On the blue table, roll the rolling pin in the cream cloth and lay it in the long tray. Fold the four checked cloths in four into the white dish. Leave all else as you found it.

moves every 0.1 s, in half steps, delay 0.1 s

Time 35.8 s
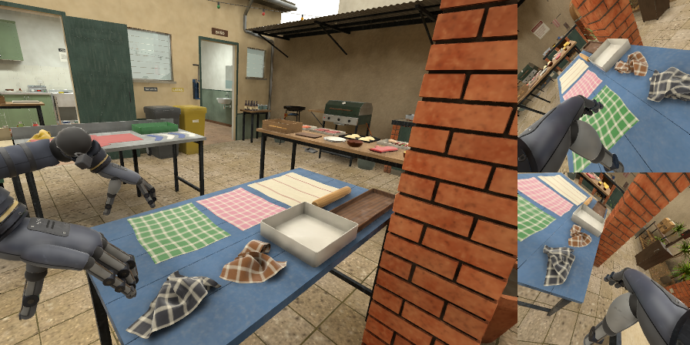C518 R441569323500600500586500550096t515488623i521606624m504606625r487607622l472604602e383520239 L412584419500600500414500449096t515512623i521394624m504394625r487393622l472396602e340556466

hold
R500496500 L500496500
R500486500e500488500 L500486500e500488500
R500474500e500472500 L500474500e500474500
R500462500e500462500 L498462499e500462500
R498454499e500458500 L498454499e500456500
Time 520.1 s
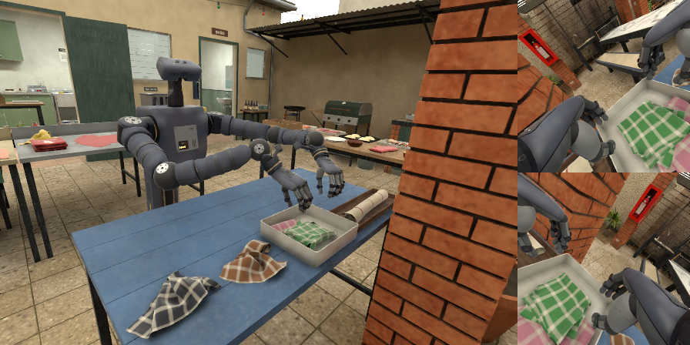C518 R537591447520598503585484450038t515520624i521573625m504573625r487574621l473575609e429572453 L568591477498598480452517586038t515479624i521427626m504427625r487426622l472425610e525557580

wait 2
B500500496
B500500483
R498500499 B500500465
R493500495 L495500496 B500500449
L494500493 B500500440
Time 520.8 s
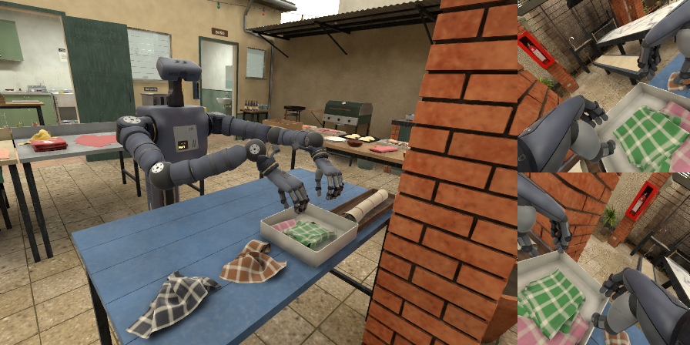C518 R525591435520598500580484442038t515520624i521573625m504573625r487574621l473575609e419572450 L559591461496598480460517590038t515479624i521427626m504427625r487426622l472425610e526558567

R495500496 L495500496500500500500 B500500437
L498498499 B500500441
B499500450
R503498503 B499500464
L503500503 B499500481
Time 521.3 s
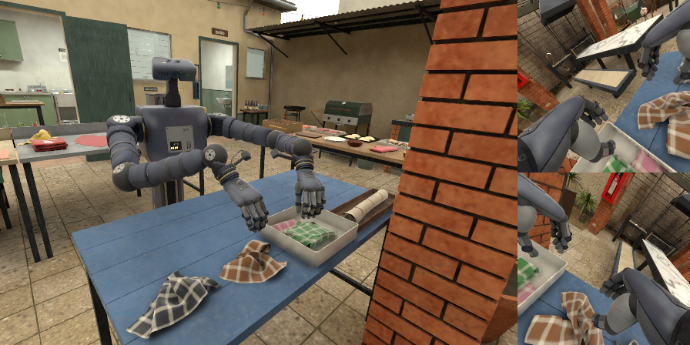C518 R497591412520598497567484428038t515520624i521573625m504573625r487574621l473575609e394572448 L535591431492598481478517596038t515479624i521427626m504427625r487426622l472425610e523558541

L505500504
R505500504 L506500507
hold
R500500500
hold
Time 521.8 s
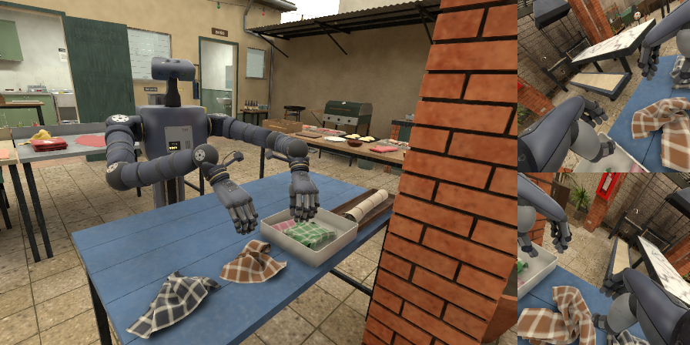C518 R495591411520598496566484427038t515520624i521573625m504573625r487574621l473575609e394572448 L533591429492598481480517596038t515479624i521427626m504427625r487426622l472425610e523558541

hold
hold
Rt500499500i500501500m500501500r500501500l500502500 Lt500501500r500499500l500499500
R498502499i500502500 L498502499t500504500i500496500m500496500r500496500l500495500
R494506498499500502500m500501500 L495504496503498499500
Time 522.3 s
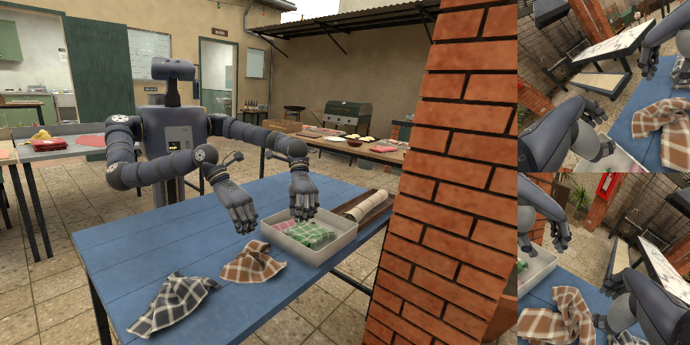C518 R495591411520598496566484427039t515520624i521573625m504574625r487574621l473576609e394572448 L533591429492598481480517596039t515480624i521426626m504426625r487426622l472424610e523558541

R492512494500500504500 L491510490503494499500
R489516491500500504500 L489516485503492497500
R485524489500500504500 L487524484505490498500
R483528489501502507500 L484528480508488497500
R483530489501502509500 L483530478508486497500
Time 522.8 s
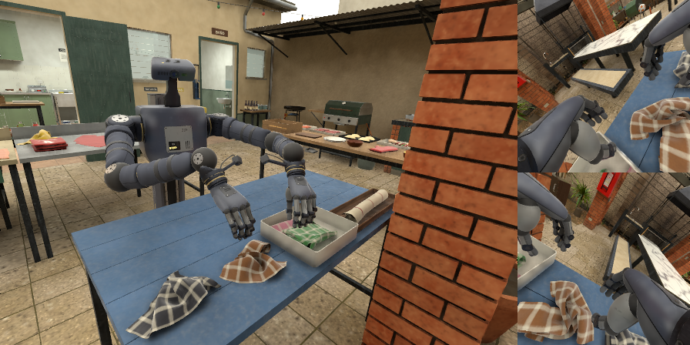C518 R491596408515599497566487426040t515519624i521575625m504574625r487575621l473577609e392574448 L530596425495599485472513595046t515483624i521423626m504423625r487423622l472420610e520558535

R483532489501500509500 L485530479508486497500
R482534490501500509500 L487532484508486497500
R484532491501500509500 L487532484506486496500
R486532492501502507500 L489534485506486496500
R486534492501502507500 L491536485507488499500
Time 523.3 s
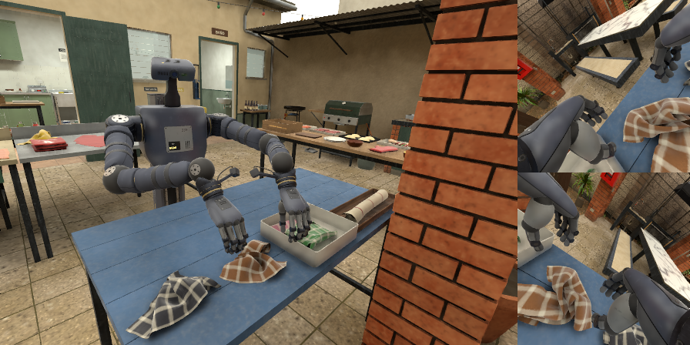C518 R487604406508600497567493426040t515519624i521575625m504574625r487575621l473577609e391576448 L526604421499600491461508592046t515483624i521423626m504423625r487423622l472420610e513559527

R486536492501500507500 L491536485507488499500
R485536494501500507500 L490536487507488499500
R489536495500500504500 L493536491507490499500
R494538498500500504500 L496536494505492498500
R498538499 L499538497503494499500
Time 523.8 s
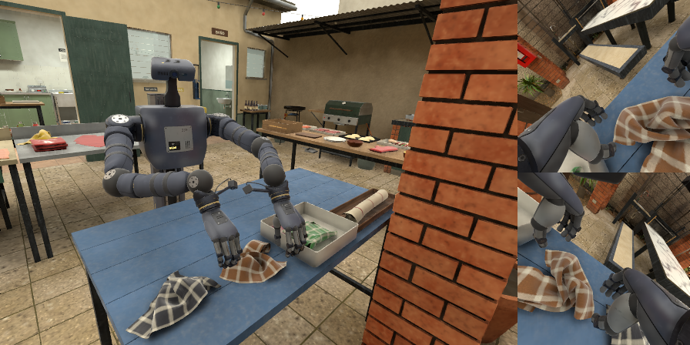C518 R483616404502600499566498425040t515519624i521575625m504574625r487575621l473577609e390579449 L524615418501600498451502587046t515483624i521423626m504423625r487423622l472420610e505562520

R500536500 L500538500
R499532502 L500532500
R499526502 L500524500
R500516500 L500516500
R502510501 L500510500
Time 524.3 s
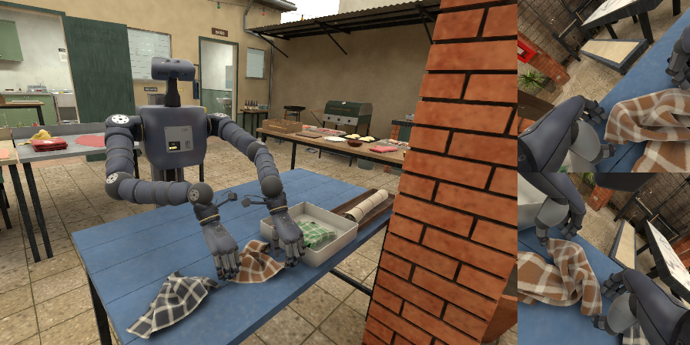C518 R483624404501600499566498425040t515519624i521575625m504574625r487575621l473577609e390582451 L524624418501600499450502587046t515483624i521423626m504423625r487423622l472420610e502566519

hold
hold
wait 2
L500500500
R500506500 L500504500
R500512500 L500506500
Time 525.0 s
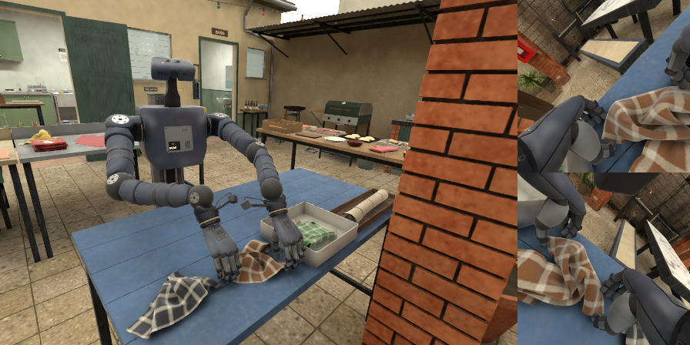C518 R483624404501600498566498425040t515519624i521575625m504574625r487575621l473577609e390583451 L524624418501600498450502587046t515483624i521423626m504423625r487423622l472420610e501567519

R500514500 L500508500
R500512500 L500506500
L500504500
R498512499
L501506498
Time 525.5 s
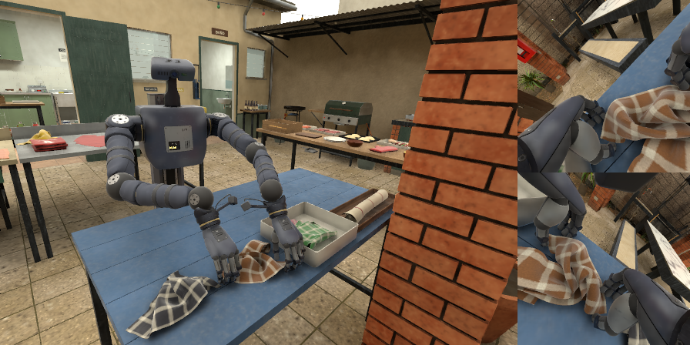C518 R483626404502600499567498425040t515519624i521575625m504574625r487575621l473577609e391583451 L524625418501600498450502587046t515483624i521423626m504423625r487423622l472420610e501567519

R498510499
Rt501499501
Ri500499500 Lt501501501
L500508500
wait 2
Rt501505500i500495500m500495500r500495500l500496500 L501508498t501495500i500506500m500505500r500505500l500503500
Rt500505500
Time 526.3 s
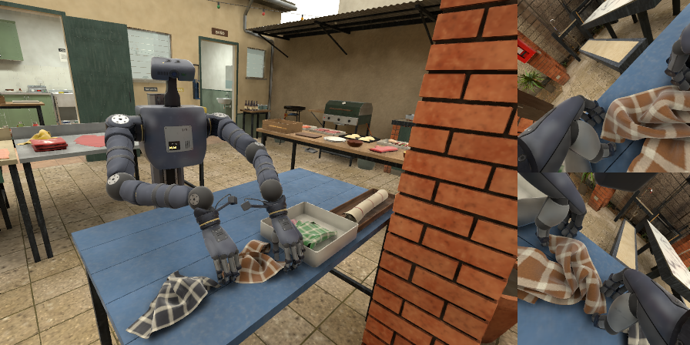C518 R483625404501600499567498425038t515520625i521573625m504573625r487574621l473576609e391583451 L524625418501600499450502587044t515482625i521424626m504424625r487424622l472421610e501567519

Ri500495500m500495500l500496500 Lt500494500i500506500m500505500r500505500l500503500
Rt500506500i500495500m500495500r500496500l500495500 Lt501494500i500506500m500505500r500505500l500503500
R500510496i500495500m500495500r500496500 Lt501494500i500506500m500505500r500505500l500504500
Rt501507500i500495500m500495500r500496500l500495500 Lt501493500i500506500m500505500r500505500
Rt501508499i500495500m500495500r500496500l500495500 Lt500492499i500506500m500505500r500505500l500504500
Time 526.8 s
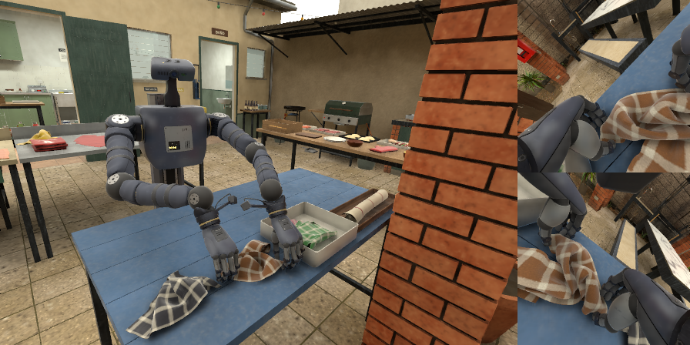C518 R483625405501600499567498425026t515523625i521565625m504565625r487566621l472569609e391583451 L524625418501600499450502587030t515478625i521434626m504432625r488432622l472426610e501567519

R502510496t500508499i500495500m500495500r500496500l500495500 Lt500492499i500506500m500505500r500505500l500504500
Rt500508499i500495500m500495500r500496500l500494500 L503508499t500492499i500507500m500505500r500505500l500504500
Ri500494500m500494500r500496500l500494500 L503506499i500507500m500505500r500506500l500505500
Rt501506500i500494500m500494500r500496500l500494500 Lt500494500i500507500m500505500r500506500l500505500
Rt501506500i500494500m500494500r500496500l500494500 L503508499t500495500i500507500m500505500r500506500l500506500
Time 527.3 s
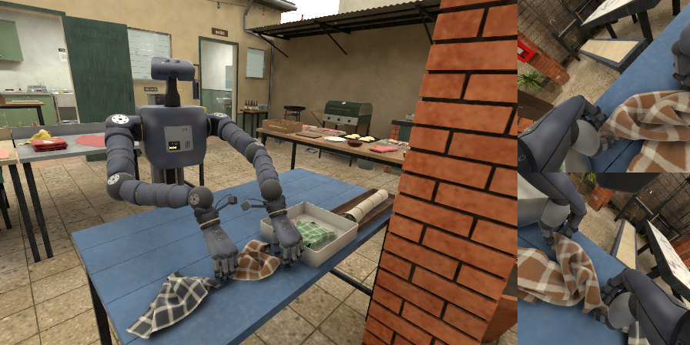C518 R483625404502600499567498425010t515530625i521556626m504555626r487559621l472558609e391583451 L524625418501600498450502587012t515470625i521445626m504441626r487442622l472434610e501567519

Rt501507500i500494500m500494500r500496500l500494500 Lt500494500i500507499m500506500r500506500l500506500
Rt500508499i500493499m500494499r500495500l500494500 Lt500493499i500507498m500506499r500506500l500506500
Rt500508499i500493498m500494499r500495500l500494500 L503508497t500492499m500506499r500506500l500506500
Rt500508499r500495500 Lt500493499m500505500r500506500l500506499
Rt500508499r500495500 Lt500493499m500504500l500506499
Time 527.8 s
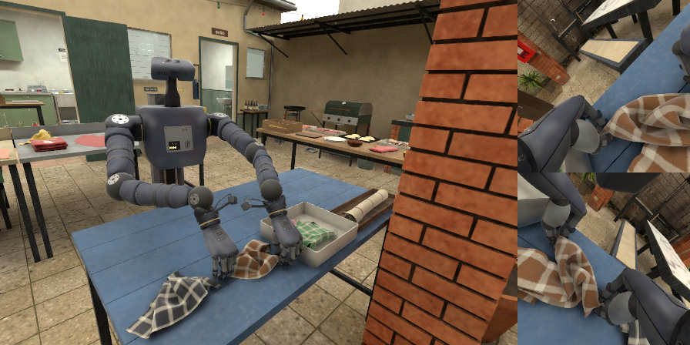C518 R483625405502600499567498425000t515535625i521550626m504548625r487553621l472550610e391583451 L524625418501600498450502587001t515466625i522451625m504449625r487451622l472443609e501567519

Rt501505499i500498500r500494500 Lt500492499m500505500l500506500
Rt502520493i499490496m501495498 Lt501488497i499505499m500502499l500506500
Rt504534484i498482491m501491495 Lt503473489i498513494m501507496
Rt506544476i497477488m501488493 Lt505460479i497522489m501511493
Lt506457476i496523488m501512493
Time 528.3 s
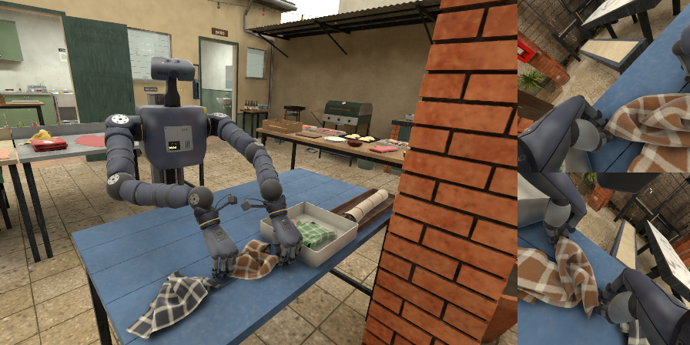C518 R483625405502600499567498425000t515537625i521550626m504547625r487547621l472549610e391583451 L524625418501600498450502587000t515464625i522450626m505451625r487453622l472451609e501567519

hold
Rt506541477
hold
hold
R499510497
Rt506542477
L500508500
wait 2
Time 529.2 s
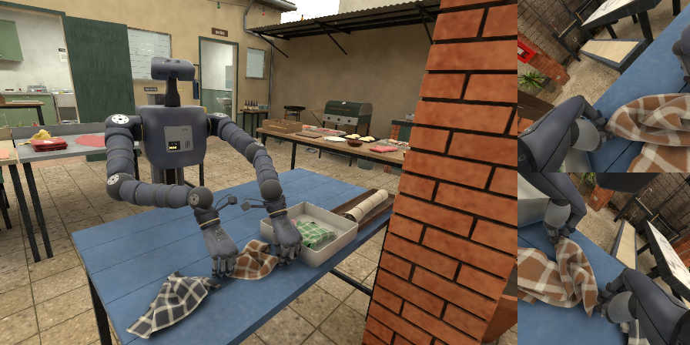C518 R483625404502600498567498425000t515538625i522550626m504547625r487547621l472549610e390583451 L524625418501600498450502587000t515463625i522450626m506451625r487453622l472451609e501567519

hold
hold
L501510498
hold
L503508499
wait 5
R499508497
hold
Ri496475487 L500508500
hold
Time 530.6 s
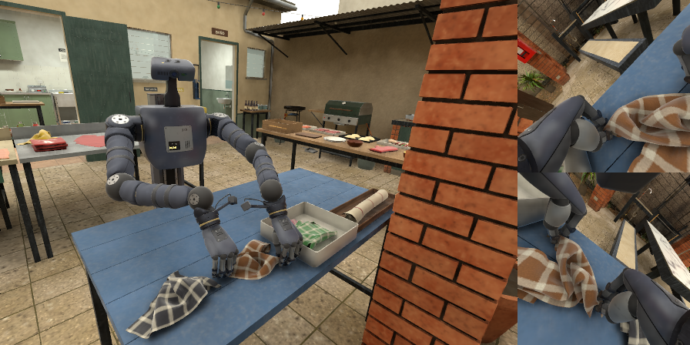C518 R483625405502600498567498425000t515538625i522551626m504547625r487547621l472549610e390583451 L524625418501600498450502587000t515463625i522450626m506451625r487453622l472451609e501567519

hold
R499506497 L500506500
R499502497 L501502498
R501494498 L501494498
R501486498 L498486499
R501476498 L497476501
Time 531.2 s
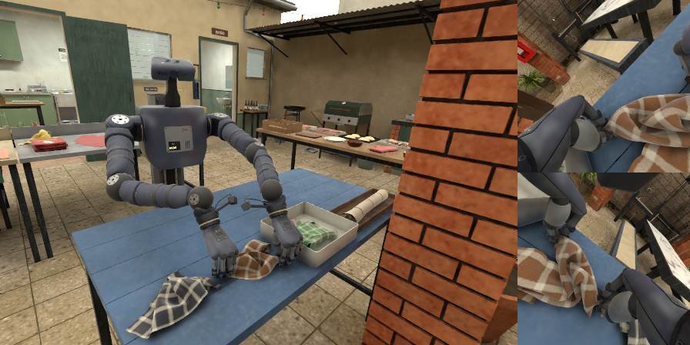C518 R483625404501600499566498425000t515538625i522550626m504547625r487547621l472549610e390583451 L524624417501600499450502587000t515463625i522449626m506451625r487453622l472451609e502566519

R500470500 L497468501
R499468502 L497468501
R497468501500502500500 L497470503500502500500
R496470500500504500500 L496470505
R493470501500506500500 L495470507500502500500
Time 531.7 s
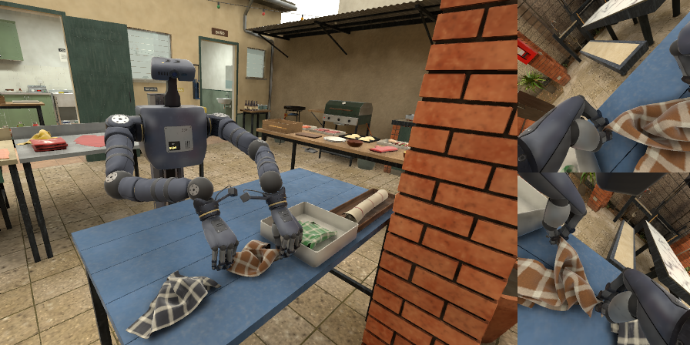C518 R482616404501600498565498424000t515538625i522550626m504547625r487547621l472549610e390580450 L523616418501600498451502587000t515463625i522450626m506451625r487453622l472451609e505563521

R490470502500506500500 L495470507498504499500
R488472502500506500500 L493472506
R488476502 L493476506500502500500
R492480503498502499500 L493480506500502500500
R495488502 L496486505
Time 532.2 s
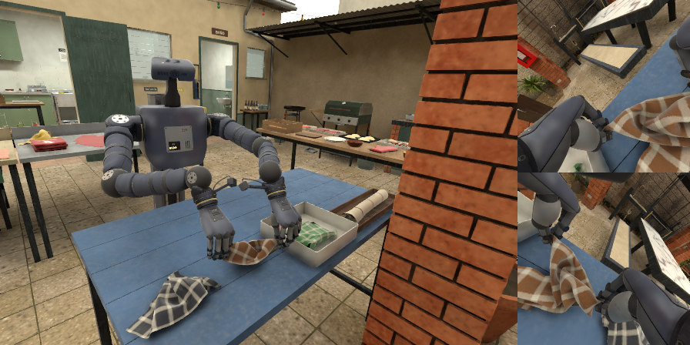C518 R480609405502600498562498422000t515538625i522551626m504547625r487547621l472549610e388578448 L522609420501600498453503588000t515463625i522450626m506451625r487453622l472451609e509561523

R497492501499502502500 L499492502
R498496499
hold
hold
hold
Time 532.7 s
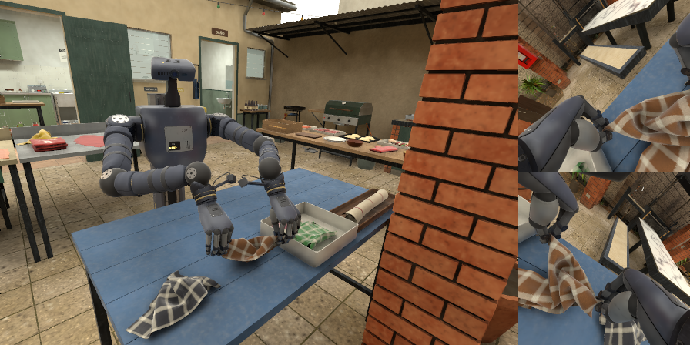C518 R479608405501600497561497421000t515538625i522551626m504547625r487547621l472549610e388578448 L521608420501600497453503588000t515463625i522450626m506451625r487453622l472451609e509560524

L499500502
hold
hold
R499498502 L500498500
R499490502e496488498 L500490500e502486501
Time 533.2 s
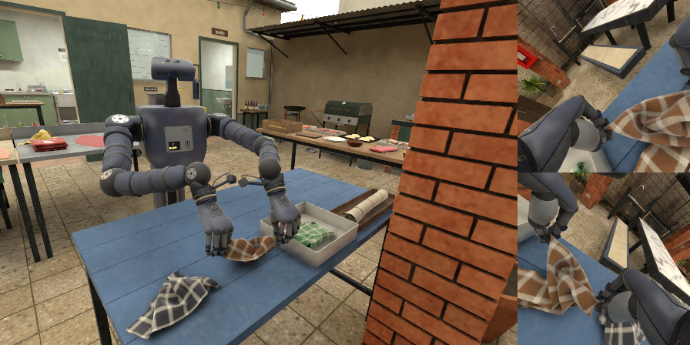C518 R479608405501600498561498421000t515538625i522551626m504547625r487547621l472549610e388578448 L521607420501600498453503588000t515463625i522450626m506451625r487453622l472451609e509560524

R500482500e496478498 L500480500e502476501
R500472500e498472499 L499472502e502470501
R500466500e500468500 L499466502e500466500
R500456500e500462500 L500458500e500462500
R500452500e500460500 L498454499e500460500
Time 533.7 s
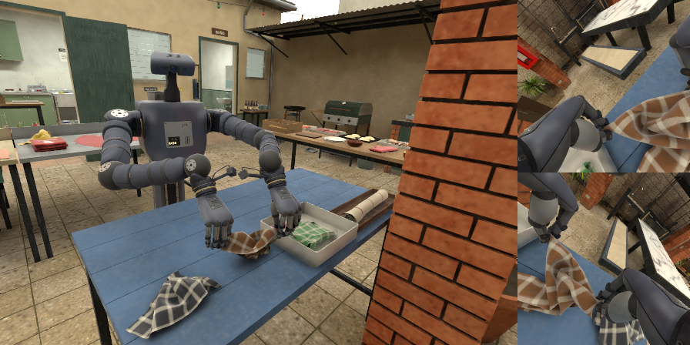C518 R479599405501600497561497421000t515538625i522551626m504547625r487547621l472549610e388570447 L521599420501600497453503588000t515463625i522450626m506451625r487453622l472451609e509552524

R499458502e498462499 L498458499e500462500
R499464502e498464499 L500462500e500464500
R500466500e497466501 L500466500e500466500
R501464498e500464500 L500464500e500464500
R500468500e499466502 L500468500e500466500
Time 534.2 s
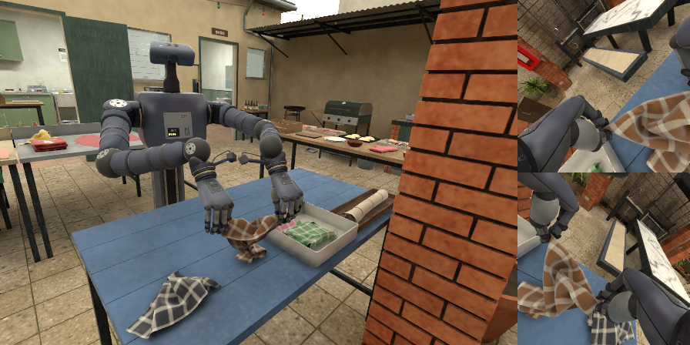C518 R479589405501600497561497421000t515538625i522551626m504547625r487547621l472549610e388559447 L521588420501600497453503588000t515463625i522450626m506451625r487453622l472451609e509541524

R499464502e499464502 L500464500e500464500
R499458502e498462499 L499460502e502462501
R500462500e498464499 L499464502e502464501
R500470500e499468502 L500470500e500468500
R500464500e499464502 L500464500e500464500
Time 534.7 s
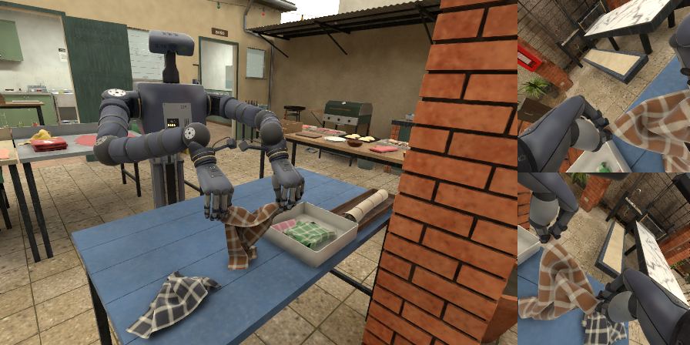C518 R479578405501600497561497421000t515538625i522551626m504547625r487547621l472549610e388549447 L521578420501600497453503588000t515463625i522450626m506451625r487453622l472451609e509531524

R500462500e500462500 L500460500e500462500
R500462500e498462499 L500460500e500462500
R500466500e498466499 L499466502e500466500
R498468499e499468502 L500470500e500468500
R500464500e499464502 L500466500e500464500
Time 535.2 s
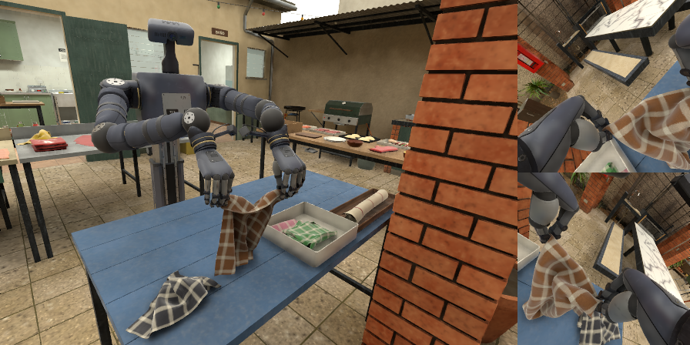C518 R479569405501600497561497421000t515538625i522551626m504547625r487547621l472549610e388539447 L521569420501600497453503588000t515463625i522450626m506451625r487453622l472451609e509522524

R500458500e500460500 L500458500e500460500
R499460502e498462499 L499458502e500462500
R499464502e498464499 L499464502e500464500
R500466500e499466502 L500466500e500466500
R500462500e500464500 L500462500e500462500
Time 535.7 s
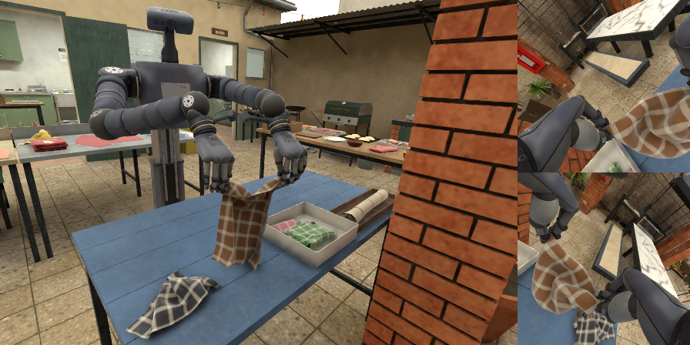C518 R479557405501600497561497421000t515538625i522551626m504547625r487547621l472549610e388529447 L521557420501600497453503588000t515463625i522450626m506451625r487453622l472451609e509511524

R500464500e500464500 L500464500e500464500
R500464500e498464499 L500464500e500466500
R500466500e500466500 L500466500e500466500
R500466500e499468502 L500466500e500466500
R500464500e499466502 L500464500e500466500
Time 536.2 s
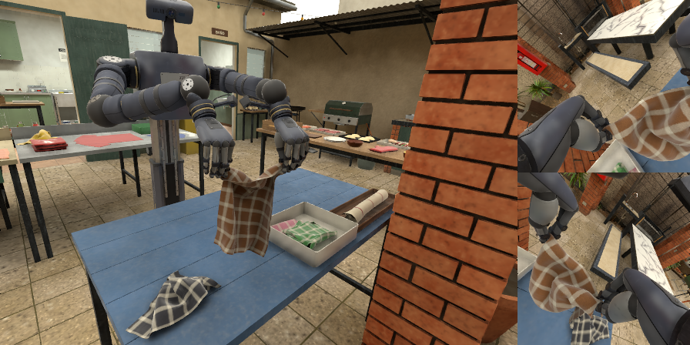C518 R479548405501600497561497421000t515538625i522551626m504547625r487547621l472549610e388519447 L521547420501600497453503588000t515463625i522450626m506451625r487453622l472451609e509501524

R499464502e497464501 L499464502e500464500
R499466502e497464501 L499468502e500464500
R500474500e497466501 L500474500e500466500
R500482500e497478501 L500482500e500476500
Re497490501 L500490500
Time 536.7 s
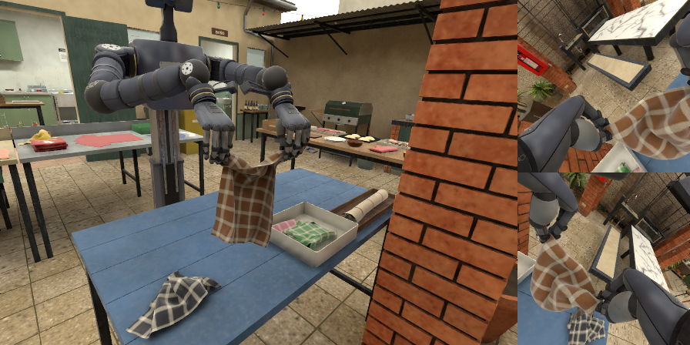C518 R479541405501600497561497421000t515538625i522551626m504547625r487547621l472549610e388510448 L521540420501600497453503588000t515463625i522450626m506451625r487453622l472451609e509492524

hold
hold
hold
hold
hold
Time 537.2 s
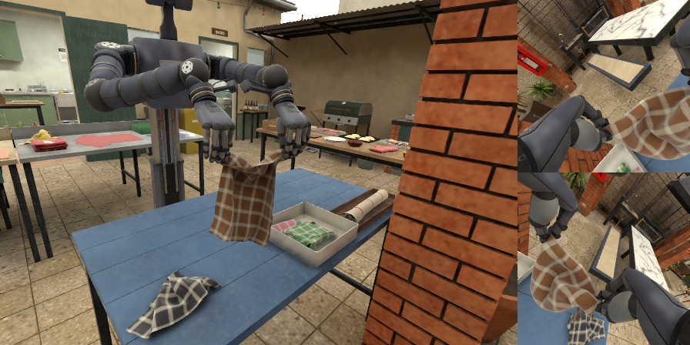C518 R479541405501600497561497421000t515538625i522551626m504547625r487547621l472549610e388510448 L521540420501600497453503588000t515463625i522450626m506451625r487453622l472451609e509492524

R497496503501502498500 L498498504500502500500
R494496508501504498500 L496498509500504500500
R491498516500506500500 L494498519500506500500
R488496523500510500500 L494496530500508500500
R484494532498514499500 L492496540500510500500
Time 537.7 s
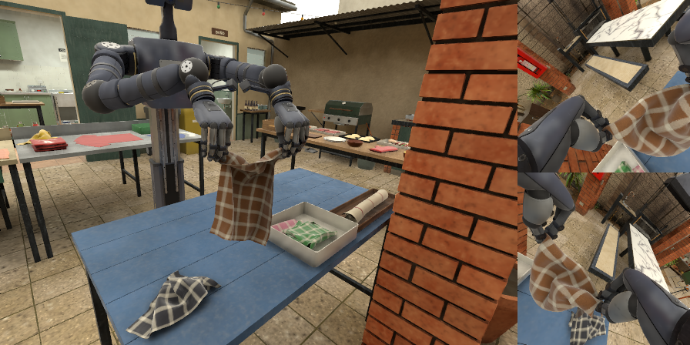C518 R477540409502600498556497417000t515538625i522551626m504547625r487547621l472549610e386512447 L520540425502600497458503591000t515463625i522450626m506451625r487453622l472451609e513493528

R479494539498516499500 L489496545500514500500
R477496540500516500500 L486496548500514500500
R475496539500516500500 L483496549500514500500
R475498539502510501500 L482498547500512500500
R477500538 L482500547502508501500
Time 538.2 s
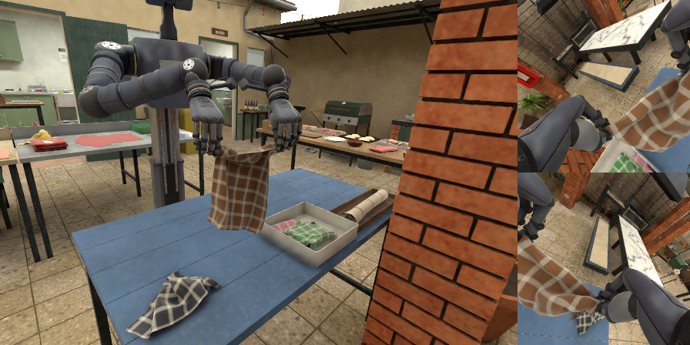C518 R471539420502600497545497411000t515538625i522551626m504547625r487547621l472549610e382516448 L516539438502600497469504595000t515463625i522450626m506451625r487453622l472451609e523494541

R475500537502500501500 L480502546
R475502537504498502500 L481502544504500502500
R475502537504496502500 L479502543
R475502537504494502500e477504497 L479502543504500502500e515496532
R478502532 L482504538e512494527
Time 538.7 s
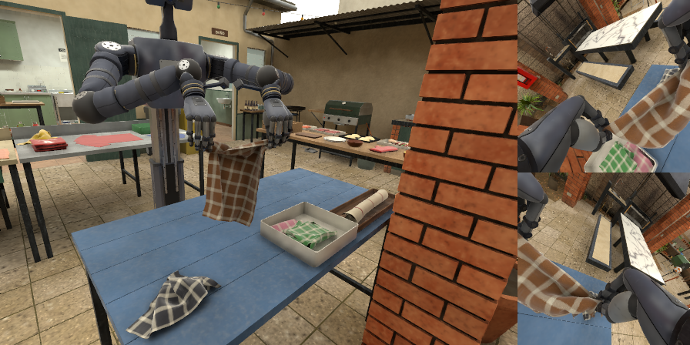C518 R465540429501600499548499412000t515538625i522551626m504547625r487547621l472549610e376519448 L511540449501600499470502595000t515463625i522450626m506451625r487453622l472451609e528495551

R483502525502496501500 L486502529
R489504515 L492502518502500501500
R494502508 L495502511
hold
hold
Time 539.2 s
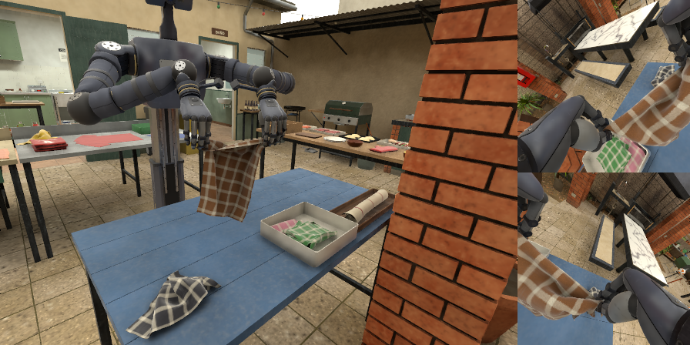C518 R462540433501600500549500413000t515538625i522551626m504547625r487547621l472549610e374520448 L509540454501600500470501595000t515463625i522449626m506451625r487453622l472451609e529495554

hold
hold
hold
hold
hold
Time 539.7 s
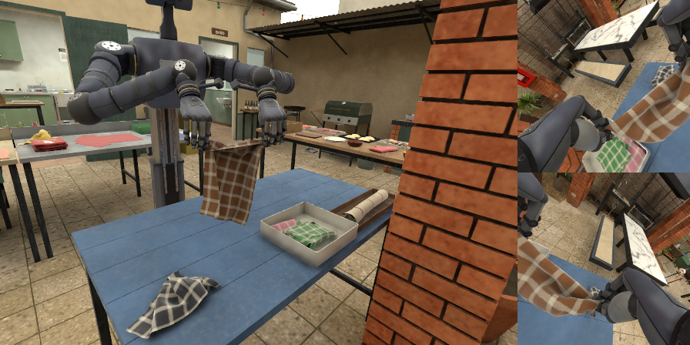C518 R462540433501600500549500413000t515538625i522551626m504547625r487547621l472549610e374520448 L509540454501600500470501595000t515463625i522449626m506451625r487453622l472451609e529495554

hold
hold
hold
hold
hold
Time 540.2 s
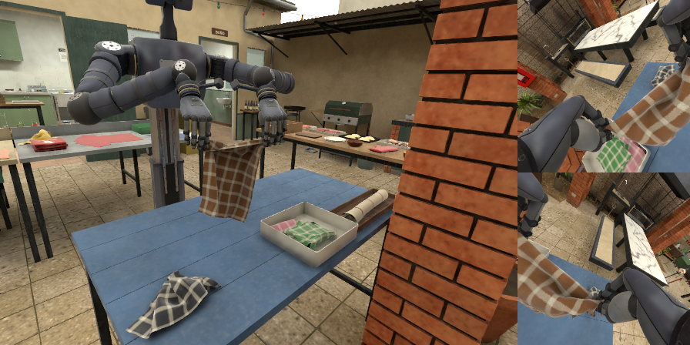C518 R462540433501600500549500413000t515538625i522551626m504547625r487547621l472549610e374520448 L509540454501600500470501595000t515463625i522449626m506451625r487453622l472451609e529495554

hold
hold
hold
hold
hold
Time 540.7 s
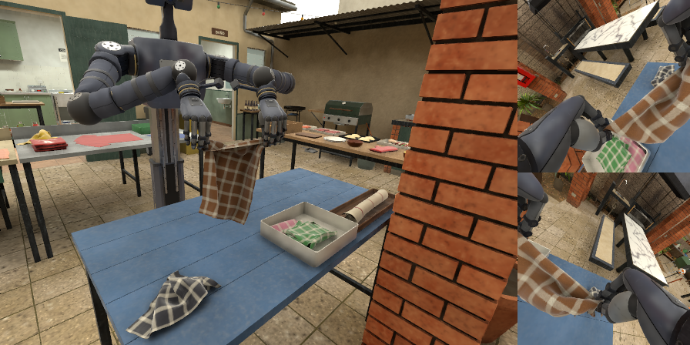C518 R462540433501600500549500413000t515538625i522551626m504547625r487547621l472549610e374520448 L509540454501600500470501595000t515463625i522449626m506451625r487453622l472451609e529495554

hold
hold
hold
hold
hold
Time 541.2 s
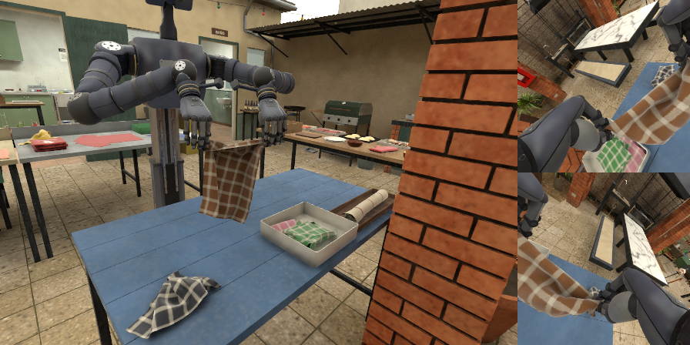C518 R462540433501600500549500413000t515538625i522551626m504547625r487547621l472549610e374520448 L509540454501600500470501595000t515463625i522449626m506451625r487453622l472451609e529495554

hold
hold
hold
hold
hold
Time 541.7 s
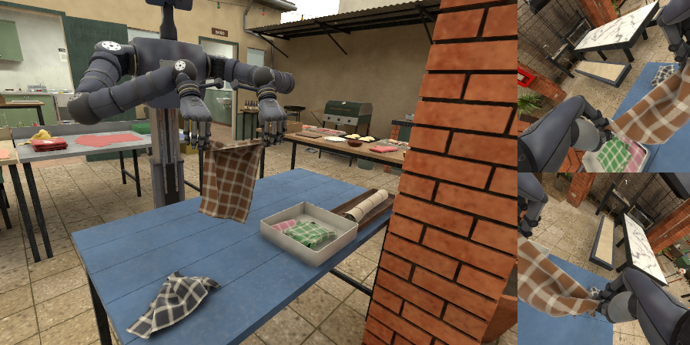C518 R462540433501600500549500413000t515538625i522551626m504547625r487547621l472549610e374520448 L509540454501600500470501595000t515463625i522449626m506451625r487453622l472451609e529495554

hold
hold
hold
hold
hold
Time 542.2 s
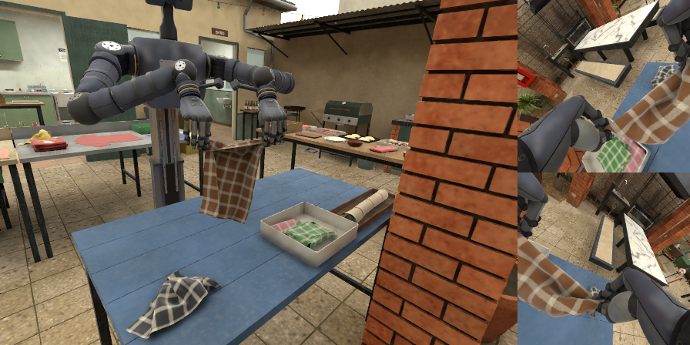C518 R462540433501600500549500413000t515538625i522551626m504547625r487547621l472549610e374520448 L509540454501600500470501595000t515463625i522449626m506451625r487453622l472451609e529495554

hold
hold
hold
hold
hold
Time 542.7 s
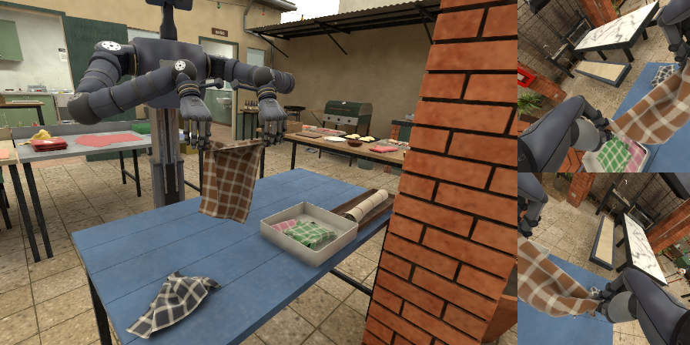C518 R462540433501600500549500413000t515538625i522551626m504547625r487547621l472549610e374520448 L509540454501600500470501595000t515463625i522449626m506451625r487453622l472451609e529495554

hold
R492502499499502502500 L493502495500502500500
R484504497499504502500 L488504488500506500500
R471508496500510500500 L477508477500510500500
R461512494501514498500 L468510469500514500500
R452518499500520500500 L462516467500520500500
